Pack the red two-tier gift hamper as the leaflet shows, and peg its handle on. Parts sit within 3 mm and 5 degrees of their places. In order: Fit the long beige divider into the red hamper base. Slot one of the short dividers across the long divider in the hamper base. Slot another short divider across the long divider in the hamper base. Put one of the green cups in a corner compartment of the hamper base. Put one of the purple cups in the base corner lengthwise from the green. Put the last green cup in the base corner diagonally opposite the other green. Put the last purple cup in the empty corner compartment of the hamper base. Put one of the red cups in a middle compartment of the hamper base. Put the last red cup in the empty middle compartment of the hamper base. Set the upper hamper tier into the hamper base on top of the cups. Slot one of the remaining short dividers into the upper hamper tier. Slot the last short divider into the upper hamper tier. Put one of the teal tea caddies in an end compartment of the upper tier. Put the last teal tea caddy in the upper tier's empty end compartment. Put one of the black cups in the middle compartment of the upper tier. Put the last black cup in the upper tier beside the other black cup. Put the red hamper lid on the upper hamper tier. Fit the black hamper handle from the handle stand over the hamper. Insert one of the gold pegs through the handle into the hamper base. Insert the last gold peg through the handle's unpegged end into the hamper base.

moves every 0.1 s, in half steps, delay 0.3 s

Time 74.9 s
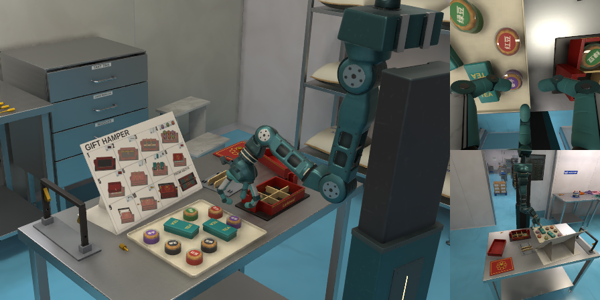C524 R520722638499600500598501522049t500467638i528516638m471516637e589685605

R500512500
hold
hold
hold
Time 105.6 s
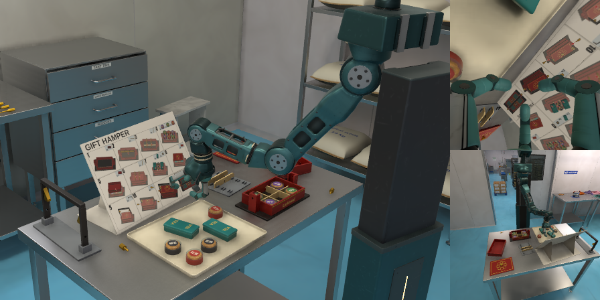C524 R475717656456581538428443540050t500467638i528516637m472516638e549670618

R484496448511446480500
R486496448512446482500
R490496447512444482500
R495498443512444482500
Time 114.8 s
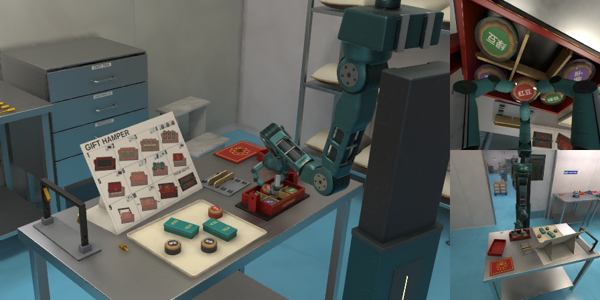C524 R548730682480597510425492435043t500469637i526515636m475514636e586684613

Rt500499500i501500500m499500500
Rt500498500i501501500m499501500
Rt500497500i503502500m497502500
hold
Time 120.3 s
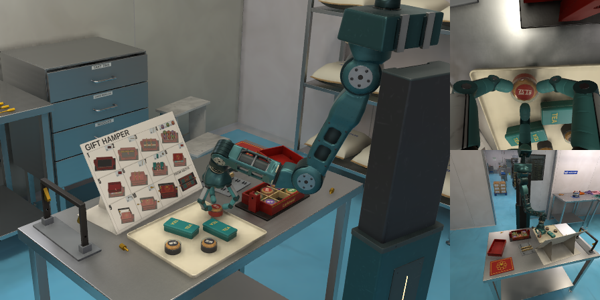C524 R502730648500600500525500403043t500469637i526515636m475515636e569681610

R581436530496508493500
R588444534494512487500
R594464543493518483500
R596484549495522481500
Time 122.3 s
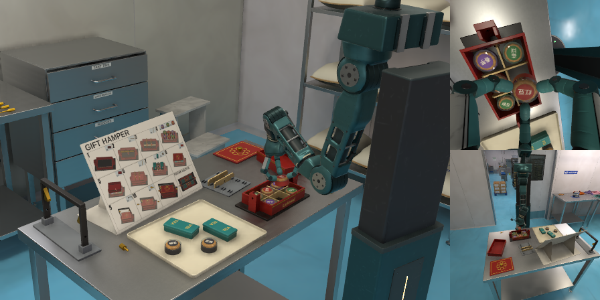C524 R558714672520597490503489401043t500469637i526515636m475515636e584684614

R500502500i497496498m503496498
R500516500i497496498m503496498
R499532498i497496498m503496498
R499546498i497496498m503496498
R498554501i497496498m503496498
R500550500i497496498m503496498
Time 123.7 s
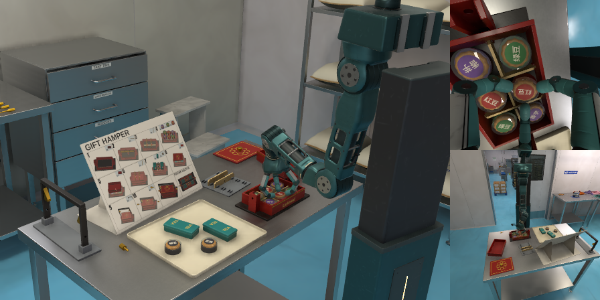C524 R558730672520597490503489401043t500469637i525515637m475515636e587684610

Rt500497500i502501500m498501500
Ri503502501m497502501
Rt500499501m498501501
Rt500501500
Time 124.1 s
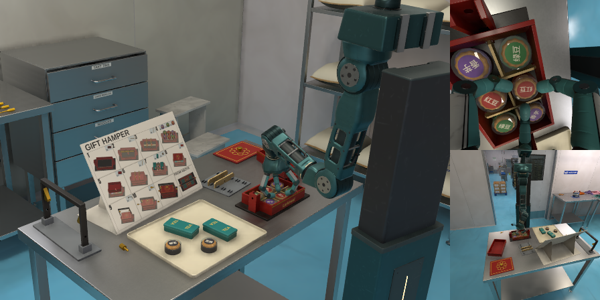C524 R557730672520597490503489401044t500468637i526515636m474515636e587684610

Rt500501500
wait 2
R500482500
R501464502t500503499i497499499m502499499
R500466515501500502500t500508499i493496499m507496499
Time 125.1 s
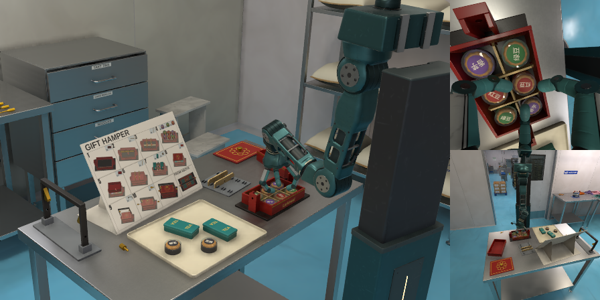C524 R558726673519598490503489401047t500469637i528516637m473516637e586684612

R499504544506504513500t500506497i492495494m508496494
R499510542508506514500t500500501i497498500m503498500
R500516537510508514500t500502501i498499502m502499502
R500522537509508512500t500502502i500500503m500500503
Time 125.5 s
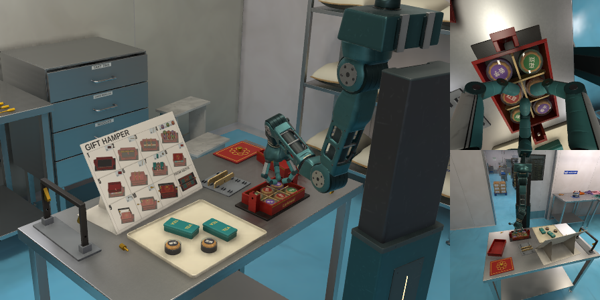C524 R557723683513599492502491400019t500481636i515509636m485509636e585683617

R499524535506504509500t500504498i496498498m504498498
R499520527505502505500t500510494i488493491m512493491
R498514517505502503500t500501499i498499499m501499499
R500506508t500499502i504502503m496502503
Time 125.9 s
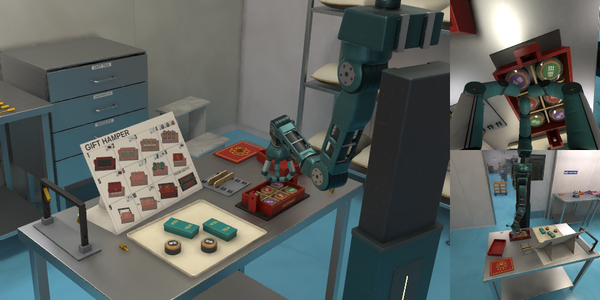C524 R557726691504600497498497400015t500482636i513507636m488507636e585683619

hold
hold
hold
hold
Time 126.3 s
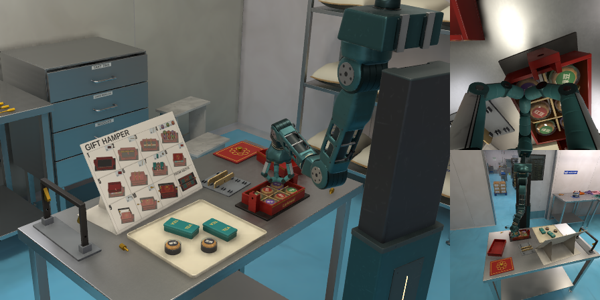C524 R557730696500600500496500400003t500488633i508504633m492504633e585683620

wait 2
R500506500
R500510500
R500510500
R499512498t500499501
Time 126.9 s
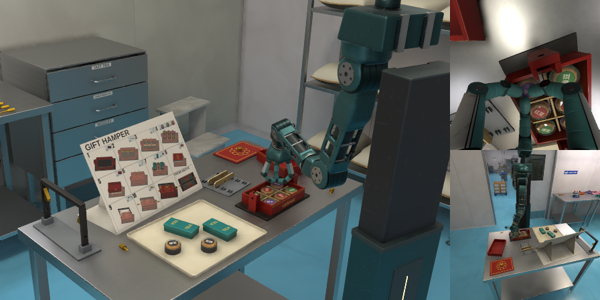C524 R557730696500600500496500400012t500486636i512507636m488507636e585683620

Rt500498502
R501510496t500498503
hold
R501510496t500497503
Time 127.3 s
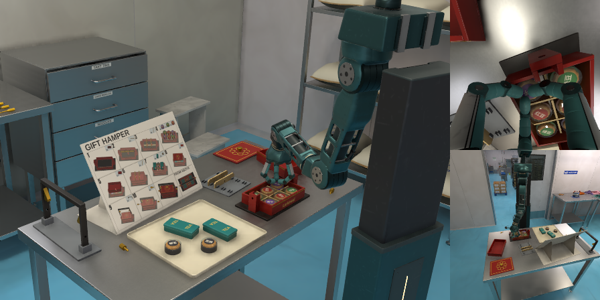C524 R557731696500600501496501400011t500487635i512507636m488507636e585683620

Rt500497503
R502512493t500497503
hold
Rt500498503
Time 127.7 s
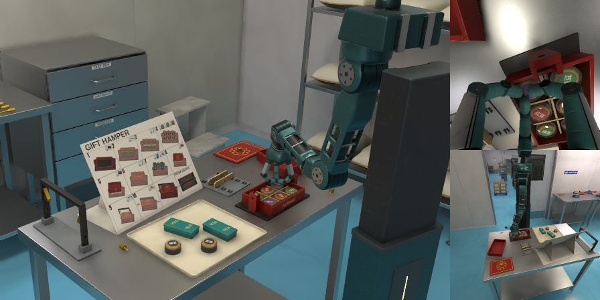C524 R557730696500600502496502400011t500487635i512507636m488507636e585683620

R502512493t500498503
hold
R504512493
hold
Rt500499502
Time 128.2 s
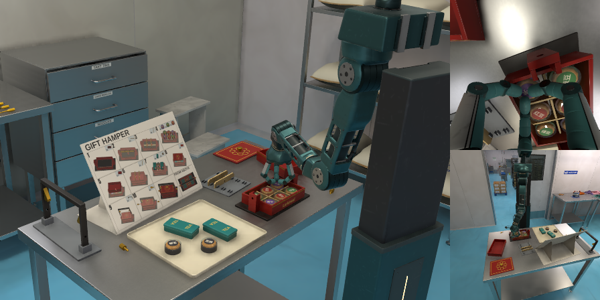C524 R557730696500600502496502400012t500485637i512507636m488507636e586683619

R505512495
R504512493
hold
R504512493t500500501
hold
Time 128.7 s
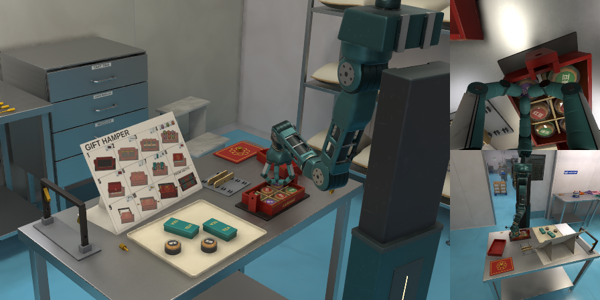C524 R557730695500600502496502400012t500485637i512507636m488507636e586683618

R506512492
Rt500501500
hold
R506512492t500501499
hold
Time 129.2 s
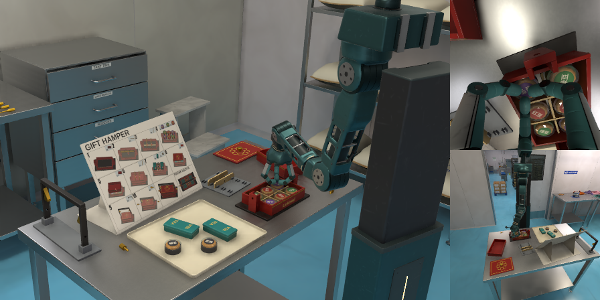C524 R557730695500600502496502400013t500485638i512507636m488507636e586683618

hold
R504510493t500502500
R504510491
Rt500502500
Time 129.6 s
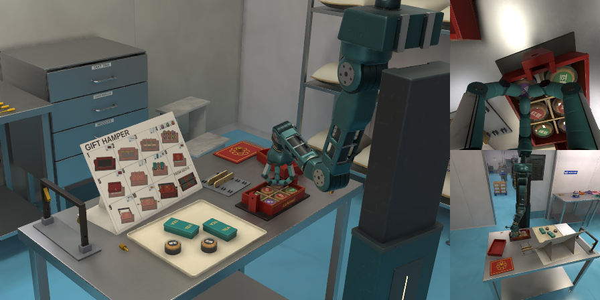C524 R557730694500600502496502400013t500485637i512507636m488507636e586683617

R504510493
R504508493
R503504495
R501492502t500501499
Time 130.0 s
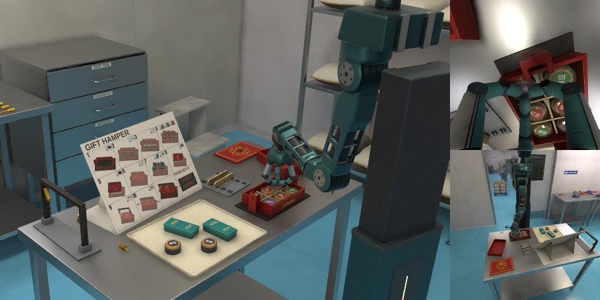C524 R558730694500600502496502400012t500485637i512507636m488507636e587683617

R496482509
R496484509
Rt500499500
hold
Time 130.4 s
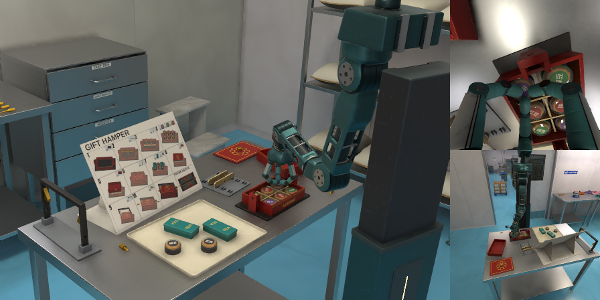C524 R558729694500600501496501400011t500487636i513507636m488507636e587683617

hold
hold
hold
hold
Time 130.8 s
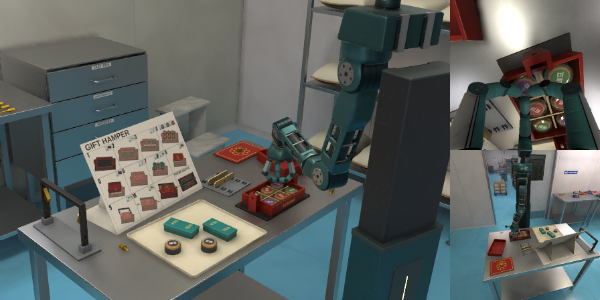C524 R557728694500600500496500400012t500486636i513507636m488507636e586683619

R499498498498500501500t500494500i505503500m495503500
R499496496t500488501i510506500m490506500
R501496496498498501500t500484502i514508500m486508500
R501496496496498499500t500484504i516509506m484509506
R501496496t500485510i515509512m485509512
R499498496498498501500t500486514i511507514m488507514
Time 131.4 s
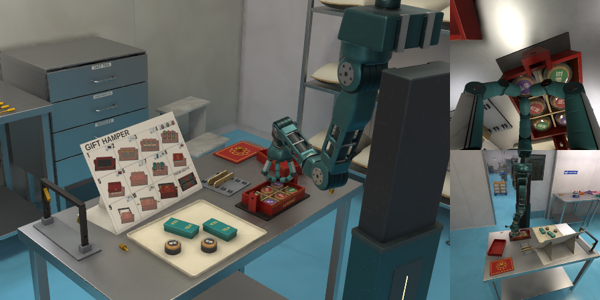C524 R557727694500600499496499400021t500481636i516509636m484509636e586683619

R499498496498498501500i508504510m492504510
R501498496496498499500i504503505m495503505
R501502496t500492503
R502504499496500499500t500493501
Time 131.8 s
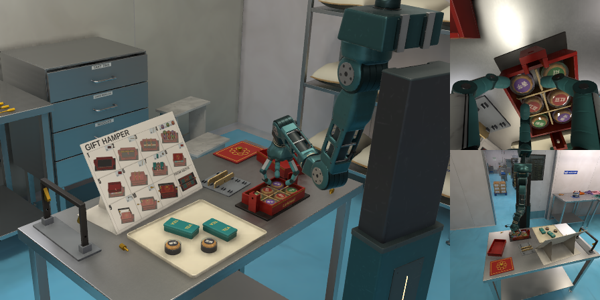C524 R557726693500600497497497400061t500463645i535520647m465520647e586683619

R502504499496498501500t500494500
R502500499496498501500
R501498498496500499500t500493500
R501498498496500499500
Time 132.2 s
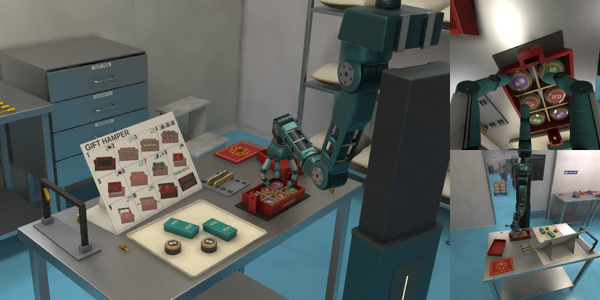C524 R557725692500600496498496400070t500461651i539522652m461523652e586683620

R501498498496498501500t500494501
R502496499
R501496498498500499500
R501496498496500499500t500496501
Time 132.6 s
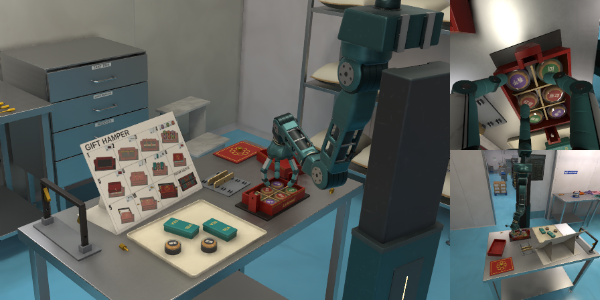C524 R557725691500600493499493400073t500457650i539523652m461523652e585683620

R499496498t500497501
R499498498498498501500t500498501
Rt500499501
Rt500501501
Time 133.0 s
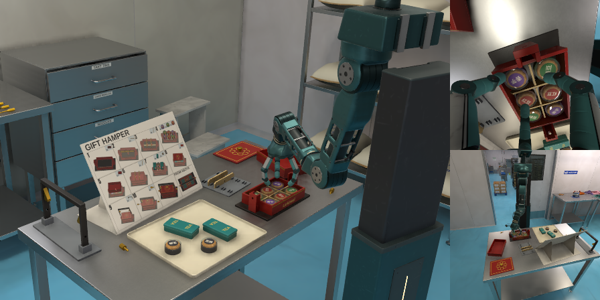C524 R558724690500600491500491400075t500453651i539523652m461523652e585682621

hold
Rt500502500
Rt500502500
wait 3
R500506500
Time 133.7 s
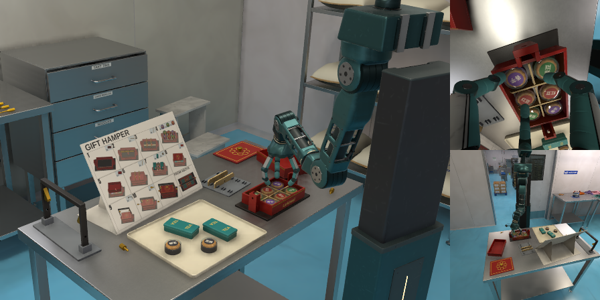C524 R558724690500599490501490401074t500454653i539523652m461523652e585682621

R500512500
R500512500
R500508500
R500504500
R500502500
R500502500
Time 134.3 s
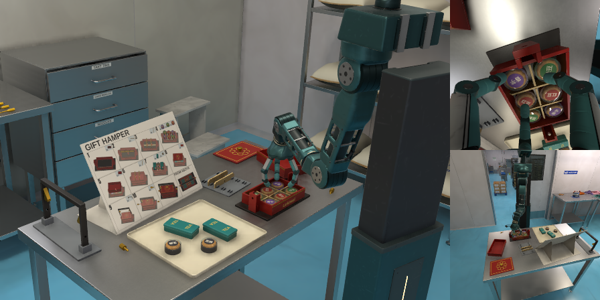C524 R558726690500599490501490401074t500455653i539523652m461523652e585683620

hold
hold
R501500498
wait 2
R501502498
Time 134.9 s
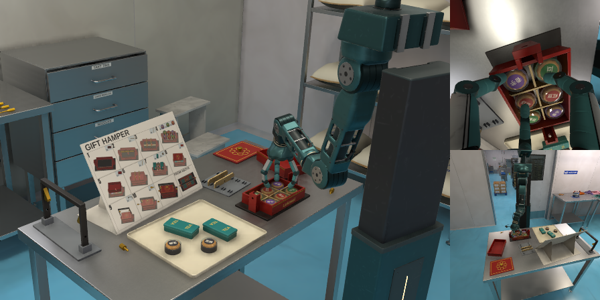C524 R558726690500599490501490401074t500455653i539523652m461523652e586683620

hold
R499500498t500500499
R499498498
R500494500
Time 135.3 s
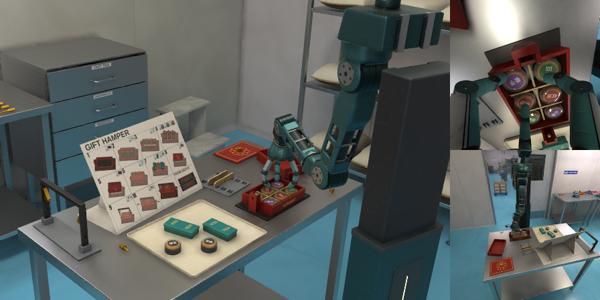C524 R558726689500600490501490400074t500454653i539523652m461523652e586683620

R500490500
R500486500
R500484500t500500501
R500488500
R500496500
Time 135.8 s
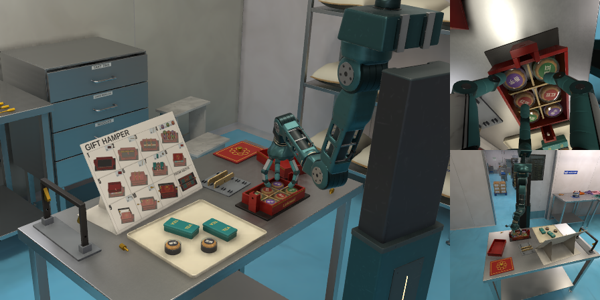C524 R558725689500599490501490401074t500454652i539523652m461523652e586683620

hold
hold
hold
hold
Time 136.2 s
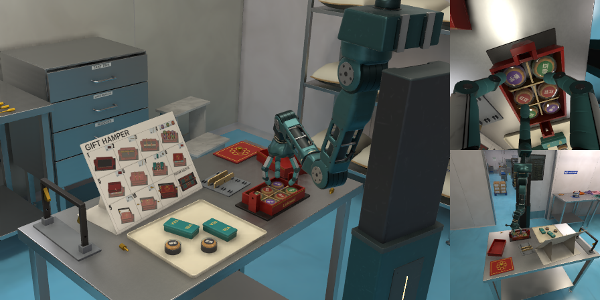C524 R558723689500599490501490401074t500454653i539523652m461523652e586683620

hold
Rt500497501i503502501m497502501
Rt500481501i517510501m483510501
Rt500459496i537521496m463521496
Rt500448486i548528487m453527487
Rt500456482i540523483m460523483
hold
Rm490506493
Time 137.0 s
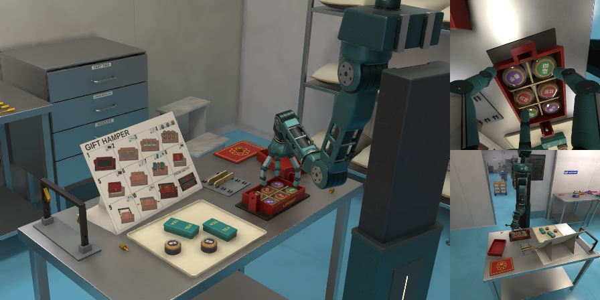C524 R558723689500599490501490401110t500436654i554531654m445532654e585683620

hold
Rt500494494
hold
hold
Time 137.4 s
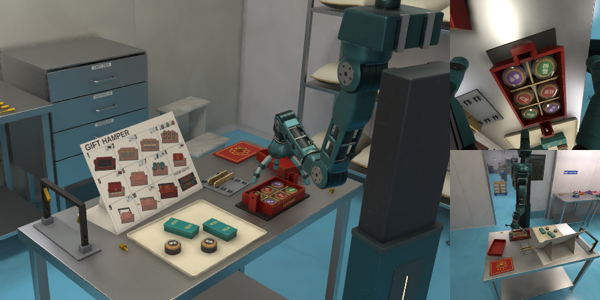C524 R558723689500599490501490401148t500395640i592553639m406554638e586683620

R501492520500508500500t500506505i495497503m506497503
R503482543499516498500t500510508m510494507
R508474568499524496500t500510508i495497503
R512470590501532496500t500502502i496498503m504498503
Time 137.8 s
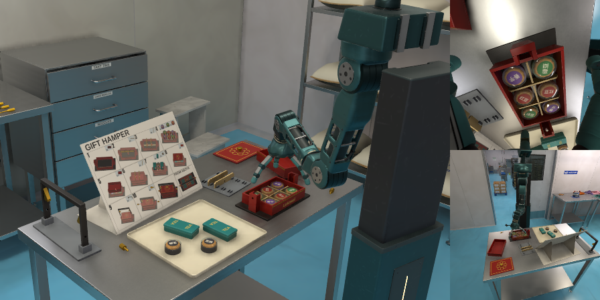C524 R558723689500599490501490401148t500392635i592553639m405555637e585683620

R514470606501540496500t500502502i496498503m503498502
R519476615501546496500t500500499m505497503
R525484617505542497500t500509504i486492507m517490508
R535494613508532498500t500501500i498499501m502499501
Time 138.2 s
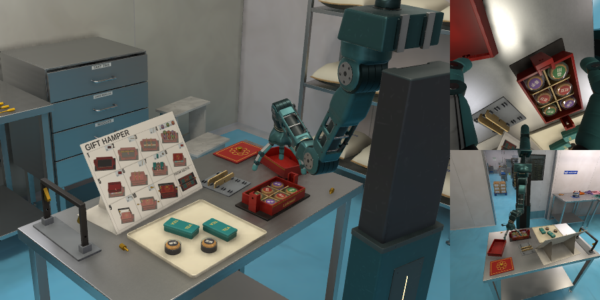C524 R560717706500599490479490403148t500401643i587550642m414550643e581678634

R539502599510520497500t500507504i489494506m510494505
R539508583512510497500t500498500i505503498m492505496
R531514562510504497500t500497500i505503498
R523520546508502500500i507504496
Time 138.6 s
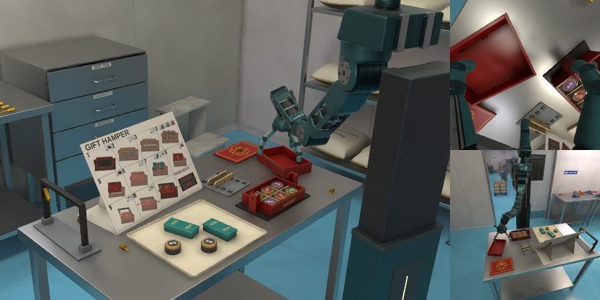C524 R566714731500600492452493412148t500405645i579546647m423544648e577664655

R511522524m496502498
R503520505504500499500m498501499
R499512498
hold
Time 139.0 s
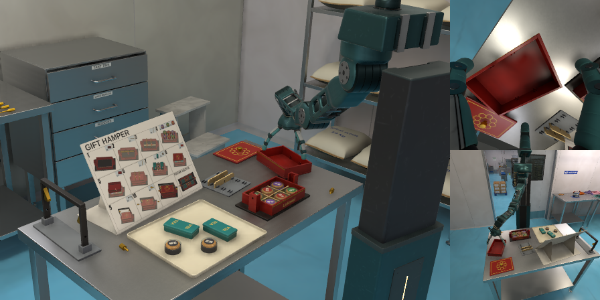C524 R573718744500600497449498414148t500403645i583548645m417548645e579653666

R498500501
hold
hold
hold
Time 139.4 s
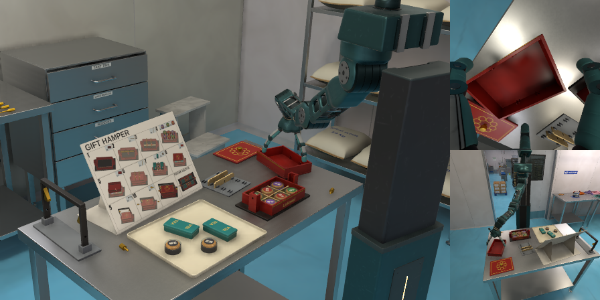C524 R573720744501600499449499414148t500402645i584548644m416548645e579653666

hold
R499512498
R500524500
R498528501
R498524501
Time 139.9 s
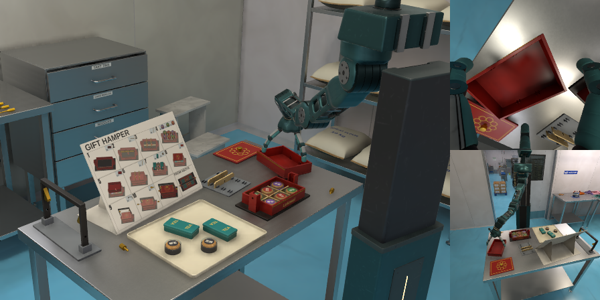C524 R573720744501600499449499414148t500402645i584548644m416548645e579653666

R500520500
R500514500
R500508500
R500502500
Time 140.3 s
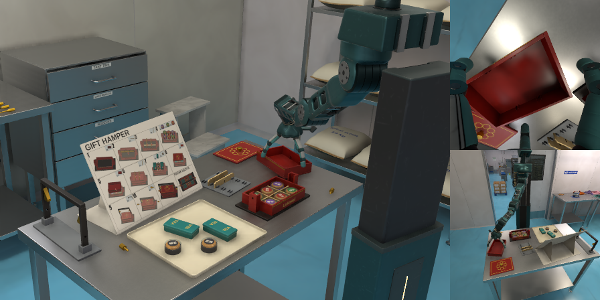C524 R572726744501600498449499414148t500402645i584548644m416548645e578651668

hold
Rt500505503i499499502m503499502
Rt500511506i494496505m507496505
Rt500514507i490494507m510494507
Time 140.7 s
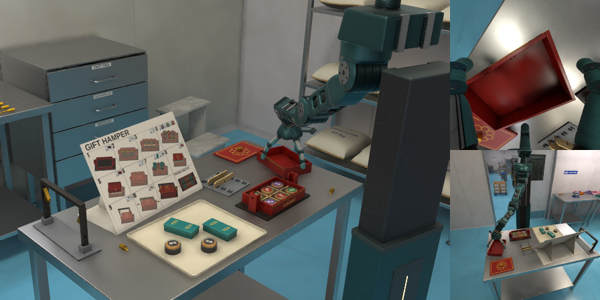C524 R572727744501600499449499414148t500402645i584548644m416548645e578650669

Rt500511505i488493507m510494506
Rt500507502i489494504m510494504
Rt500500499i491495502m509495502
Rt500491496i491495500m498501499
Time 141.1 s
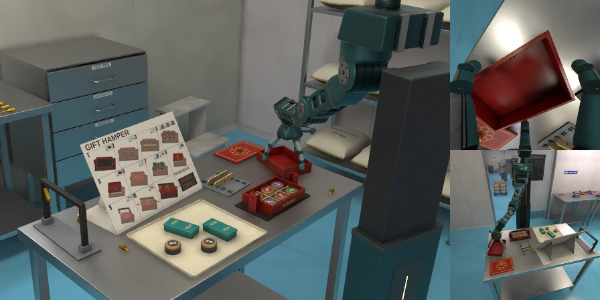C524 R572728744501600499449499414148t500414651i578545649m423544650e578650669

Rt500495499i498499501m503498502
Rt500505503i489494504m514492505
Rt500517506i479488505m526485506
Rt500522506i471483504m533481505
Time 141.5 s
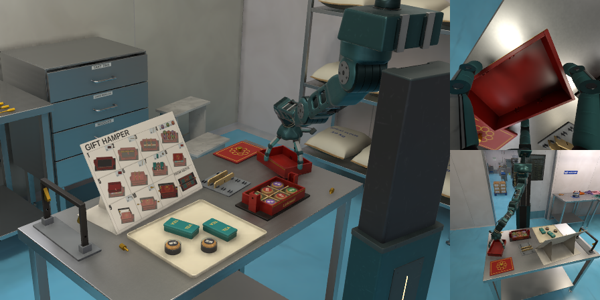C524 R572728744501600499449499414148t500413650i568539652m428542651e578650669

hold
Ri474485502
hold
hold
R500486500
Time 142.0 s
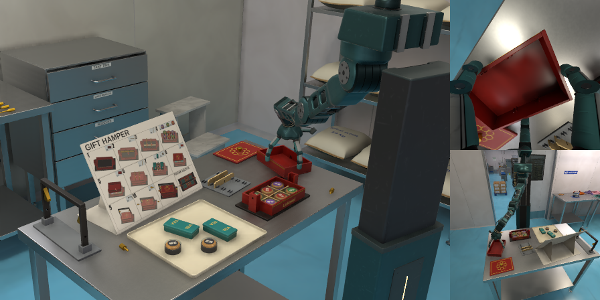C524 R572727744501600499449499414143t500414651i564537654m431540653e578650669

R501472502501502502500
R497462511506514509500
R492458515512528515500
R487456520516540521500
R484456525517550524500
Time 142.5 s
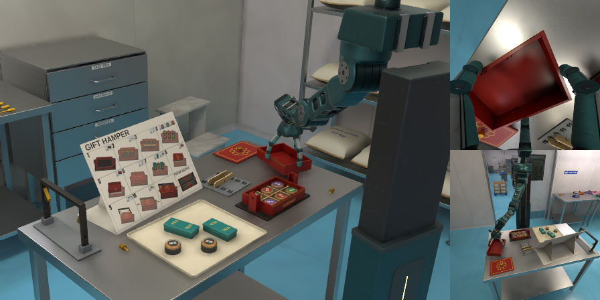C524 R572724745500600499448499415142t500414651i563536654m431540653e578652667

R484458527516554527500t500520505i476486502m530481504
R484460525514554529500m530481504
R483460521512552530500m529481504
R484464519510554530500m529481504
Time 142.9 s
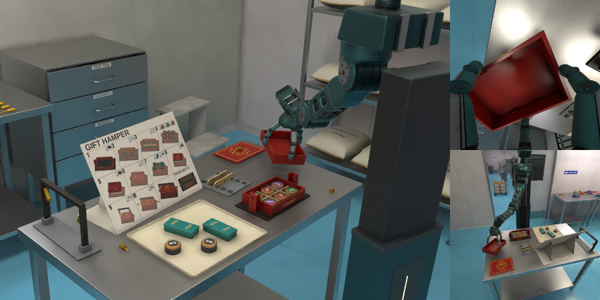C524 R569715750485598513423497437142t500414651i563536654m431540653e579653667

R486466516506554529500m529481504
R485468512504554530500i477485502m529481504
R484470509504554530500i477485502m529481504
R485476504501552529500i477485502m529480504
